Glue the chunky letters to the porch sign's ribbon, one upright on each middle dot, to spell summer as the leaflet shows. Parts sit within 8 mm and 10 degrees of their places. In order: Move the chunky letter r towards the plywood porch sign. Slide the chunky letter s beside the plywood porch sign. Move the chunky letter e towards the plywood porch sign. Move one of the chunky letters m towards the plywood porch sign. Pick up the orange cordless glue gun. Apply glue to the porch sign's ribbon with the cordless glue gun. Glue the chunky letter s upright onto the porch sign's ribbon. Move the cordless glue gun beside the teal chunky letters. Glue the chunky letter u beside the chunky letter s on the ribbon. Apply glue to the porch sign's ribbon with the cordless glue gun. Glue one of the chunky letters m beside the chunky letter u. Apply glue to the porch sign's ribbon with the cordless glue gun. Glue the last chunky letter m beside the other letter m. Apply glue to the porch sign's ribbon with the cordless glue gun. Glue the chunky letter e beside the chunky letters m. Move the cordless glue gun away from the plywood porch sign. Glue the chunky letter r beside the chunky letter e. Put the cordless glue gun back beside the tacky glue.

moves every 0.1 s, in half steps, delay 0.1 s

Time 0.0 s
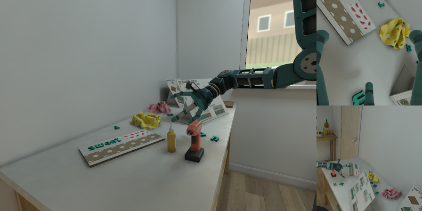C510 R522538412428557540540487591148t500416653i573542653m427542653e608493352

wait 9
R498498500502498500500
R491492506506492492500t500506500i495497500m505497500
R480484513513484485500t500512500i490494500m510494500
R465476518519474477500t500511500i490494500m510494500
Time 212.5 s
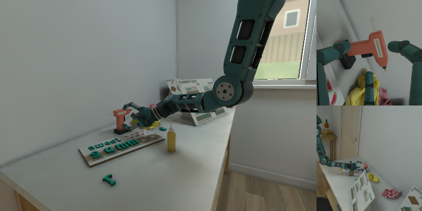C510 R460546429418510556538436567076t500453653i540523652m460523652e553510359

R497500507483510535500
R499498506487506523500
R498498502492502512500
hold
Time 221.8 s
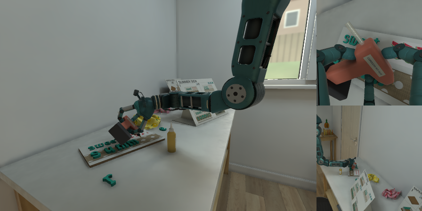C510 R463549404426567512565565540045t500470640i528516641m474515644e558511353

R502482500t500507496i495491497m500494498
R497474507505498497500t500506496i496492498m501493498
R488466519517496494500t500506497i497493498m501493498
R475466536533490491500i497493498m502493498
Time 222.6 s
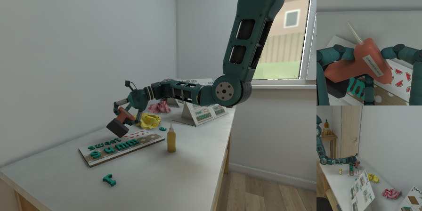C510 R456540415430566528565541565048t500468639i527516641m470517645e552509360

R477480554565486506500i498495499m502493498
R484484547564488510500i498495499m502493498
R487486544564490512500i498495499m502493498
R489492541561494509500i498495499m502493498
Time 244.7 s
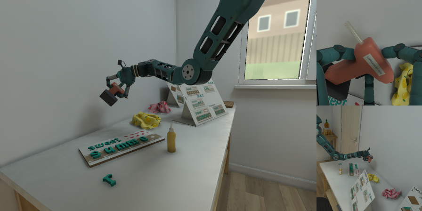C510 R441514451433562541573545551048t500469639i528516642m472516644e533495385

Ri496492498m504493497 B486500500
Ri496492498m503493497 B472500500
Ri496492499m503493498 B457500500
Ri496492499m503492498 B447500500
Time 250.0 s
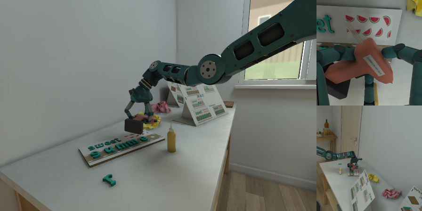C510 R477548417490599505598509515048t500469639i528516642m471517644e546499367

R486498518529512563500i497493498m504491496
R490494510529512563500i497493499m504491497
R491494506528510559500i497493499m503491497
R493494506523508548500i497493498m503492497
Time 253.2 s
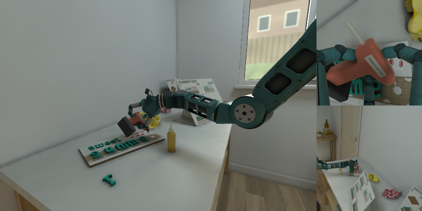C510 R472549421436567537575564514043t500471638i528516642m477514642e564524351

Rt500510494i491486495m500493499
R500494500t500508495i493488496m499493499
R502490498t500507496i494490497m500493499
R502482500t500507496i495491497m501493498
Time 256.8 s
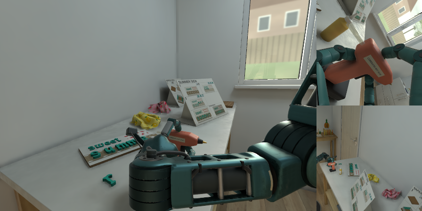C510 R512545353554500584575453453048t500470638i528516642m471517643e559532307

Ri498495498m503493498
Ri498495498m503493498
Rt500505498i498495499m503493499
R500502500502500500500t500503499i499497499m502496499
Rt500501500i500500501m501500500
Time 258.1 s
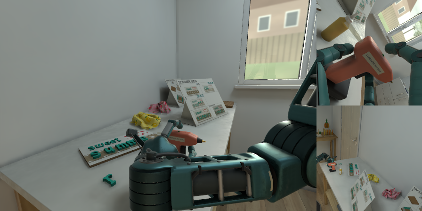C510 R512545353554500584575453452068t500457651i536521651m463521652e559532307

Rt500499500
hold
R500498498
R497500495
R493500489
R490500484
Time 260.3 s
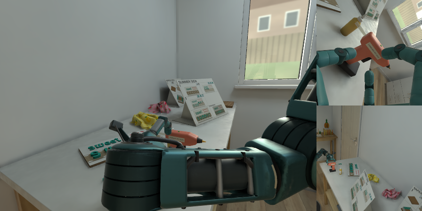C510 R503542342545522586585461465046t500468638i527515638m473516638e555529302

R479480507456478551500t500502500i495497500m504497500
R477480505455476553500t500503500i496497500m504497500
R474478504455474555500t500505500i497498500m504498500
R472478504457472555500t500506500
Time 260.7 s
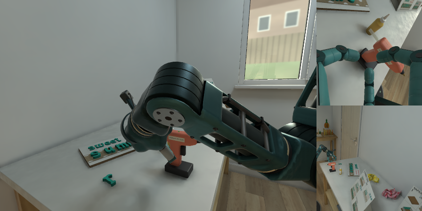C510 R496539343511565576599493491030t500474637i519511637m480511637e565534308

R470480503459470554500
R467486499461470554500t500500499i498499499m502499499
R459496493466466551500t500502498i495497497m505497497
R452508488472464547500t500502500i500500501m499500500
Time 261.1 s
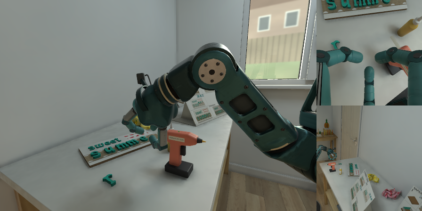C510 R488536343468580551594532509023t500478636i516510636m484509636e576538313

R445532484486462536500i501501501
R441558483497462523500
R440574487494468493500
R443578494487474462500
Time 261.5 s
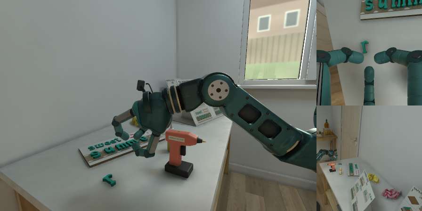C510 R476544339441574531581552528022t500481636i516509636m483510636e581538315

R448568497483478442500
R457556500477482435500
R467542499476486438500
R475532499477488446500
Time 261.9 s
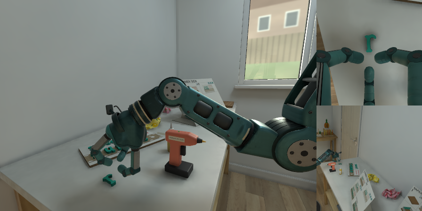C510 R467558338473595513591521535022t500481636i517510636m483510636e555529323

R484522500482492459500
R490514500488494472500
R496508499493498485500
hold
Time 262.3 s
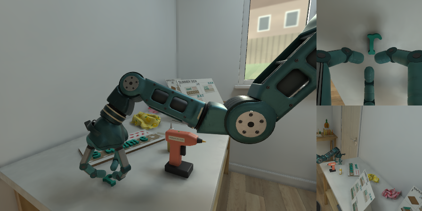C510 R464562337499600500592500540022t500481636i517510636m483510636e542520327

R500500500
hold
R500504502
R501514506500496500500
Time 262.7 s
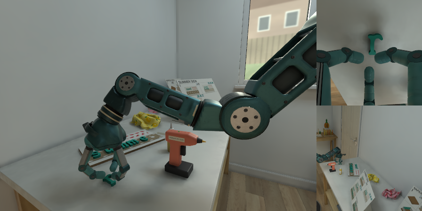C510 R464562337500600500592500539022t500481636i517510636m483510636e542520327

R504526509500494500500
R504530507
R501530504
R500524500
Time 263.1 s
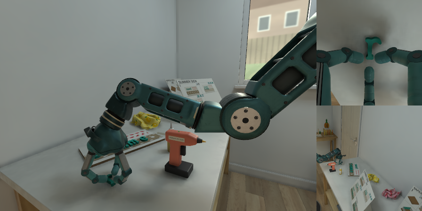C510 R465568339500600500591500542022t500481636i517510636m483510636e543521328

R500518500
hold
R500502500
hold
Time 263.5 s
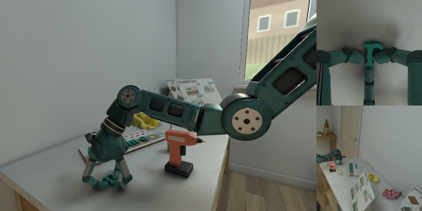C510 R465571339500600500591500542022t500481636i517510636m483510636e544521328

hold
R500502500t500505500i496498500m504498500
hold
Ri496498500m504498500
Rt500504500i496498500m504498500
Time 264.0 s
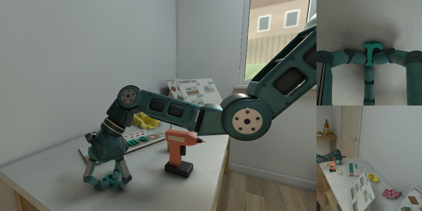C510 R465571339500600500591500542015t500485636i514508636m486508636e544521328

Rt500504500i496498500m504498500
Rt500504500i496498500m504498500
Rt500499500i499500500m501500500
Rt500501498i497498497m503499497
Rt500504496i494497495m505497495
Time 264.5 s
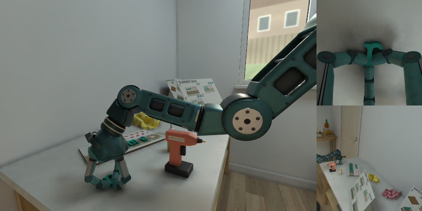C510 R465571339500600500591500541009t500487637i511506637m489507637e544521328

Rt500504497m505497496
Rm504498498
hold
hold
R500488500
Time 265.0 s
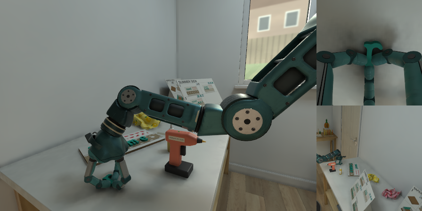C510 R465571339500600500591500541008t500487636i511506636m489506636e544521328

R500474502500500502500
R498460509506500509500
R502454518510502518500
R503446530518502533500
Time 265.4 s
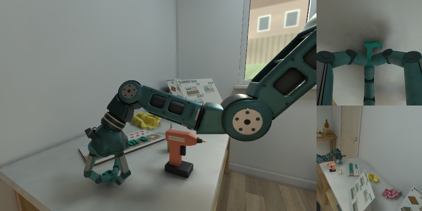C510 R464565340496600503591503541008t500487636i511506636m490506636e546523327

R506444544525502546500
R507444556529504555500
R509444568530506561500
R510444582530508559500
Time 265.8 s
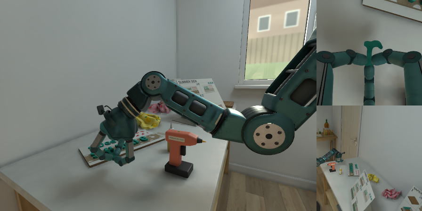C510 R465555348468593517588523542008t500487636i511506636m490506635e557529326

R511448594526510552500
R513462610517512539500
R517480621510514524500i495496496
R530508622497514505500i495496496m502498498
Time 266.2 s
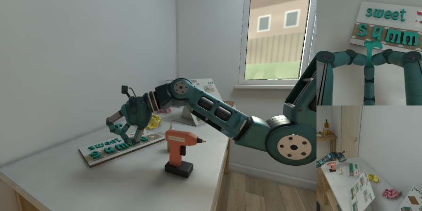C510 R467543371438570536578547541008t500487636i511506636m490506635e570534328

R541530618487512487500i495495496
R546542604475508471500i495495496
R548546594468508458500i495495496
R549546581464508449500i495495496
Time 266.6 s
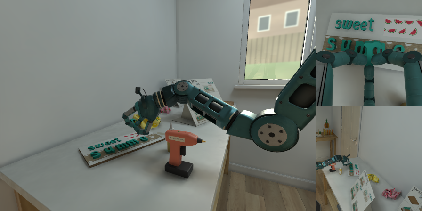C510 R475550394450581531586542530008t500487636i511506636m490506635e565529341

R550544569463508445500i495495496m502498499
R547538555466506448500i495495496m502498499
R543532546469506454500i495495496
R534522531478504464500i495495496
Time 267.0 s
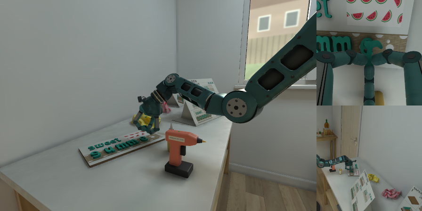C510 R487559407485598509597513518008t500487636i511506636m490506635e555514358

R525514521485502477500i495495496
R512508509493500487500i495495496
Ri495495496m502498499
R500500498i495495496m502498499
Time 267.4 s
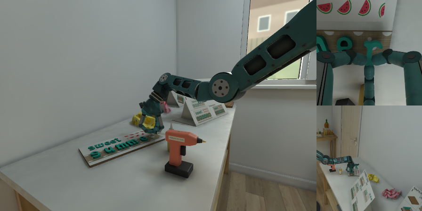C510 R492562411500600500599500516008t500487636i511506636m490506636e552507364

Ri495495496m502498499
Ri495494496m502498499
R500502500500500502500i495494496m502498499
R500508500500500508500t500504497i495494495
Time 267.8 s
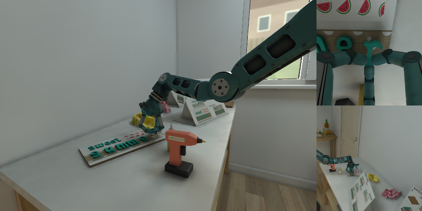C510 R492562411500600500599500516008t500487636i511506636m490506636e552508363

R500512500497500513500i495494495m502498498
R502516498497500515500i495494495m501498498
R502514500497500515500i495494496m501498499
R502516500498500511500i495494495
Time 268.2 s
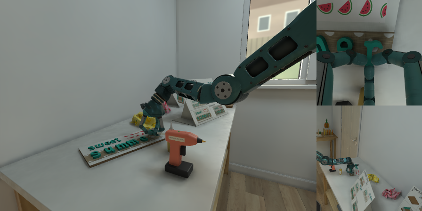C510 R491564411493600499598507516008t500487636i511506636m490506635e554510363

R500518500i495494495
R500516500i495494495
R500510500i495494495
Ri495494495
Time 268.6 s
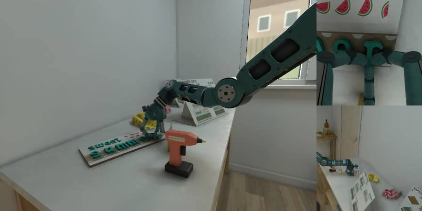C510 R491568411488599498598512516008t500487636i511506636m490506636e556512363

R500502500i495494495
Ri495494495m501498499
Ri495494495
Rt500503498i497496497m501499499
R500500500t500501499i499498499m500499500
R500498500t500499500i501500500m499500500
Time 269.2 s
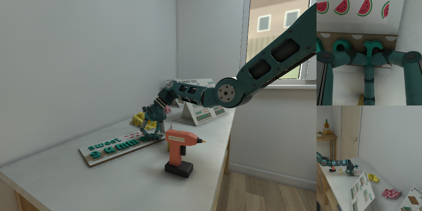C510 R491568411488599498598512516008t500487636i511506636m490506636e556512363

R500496500t500498500i501501500m499501500
R500496500t500498500i502501500m498501500
R500492500t500497500i502501500m498501500
R500486500t500494500i505503500m495503500
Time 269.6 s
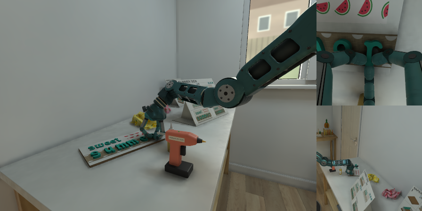C510 R491567411488599498598512516012t500485636i512507636m488507636e556512362

R500478500t500489500i510506500m490506500
R502474500500500502500t500485501i513508500m486508500
R506468501504498507500t500485505i515509507m484509507
R513464503511492514500t500485512i515508513m485508513
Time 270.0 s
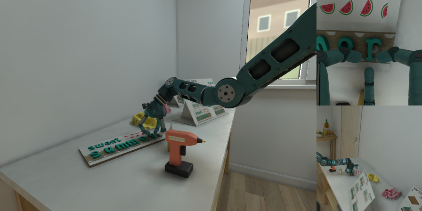C510 R492563411487599499598513516038t500472637i523513636m477513636e557513362

R523460503522486524500t500487514i512507514m488507514
R533460501530480534500i508504509m493504509
R541468491537478539500t500496505m497502505
R541474481540480540500
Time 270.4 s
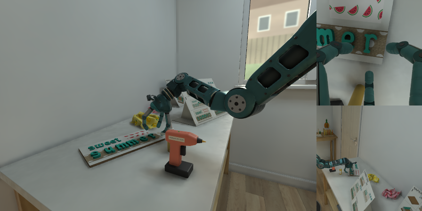C510 R495555412471595511593525528070t500457651i538522651m463522651e565520357

R533484472536484533500
R525492474528488522500
R513498483515492511500
hold
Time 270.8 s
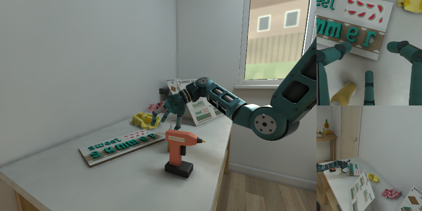C510 R502551407447580529580536547072t500456653i539522652m462522653e578532343

hold
R500502502500500500500
R500500500
hold
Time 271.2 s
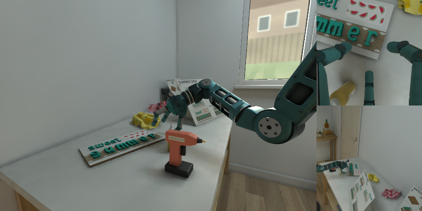C510 R502551407446579529580536548072t500456653i539522652m462522653e578532343

R500494500e500494500
R500484500e500484500
R500472500e500470500
R500462500e500460500
